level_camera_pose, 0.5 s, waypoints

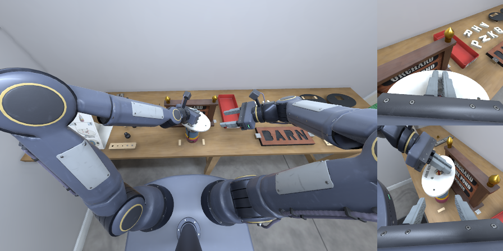R 162 448 335, -73 62 29, 37 0 93, 60. L 40 498 416, 50 60 63, 79 0 -62, 8. Base. Head -3 56. Camera 728, 0 83 55, 100 0 0
R541612334427562529537500593060 L510624354550560563579500438008 B500500500 E500500

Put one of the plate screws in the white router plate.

R540612334427562529537500593060 L510626354550560563578500438000
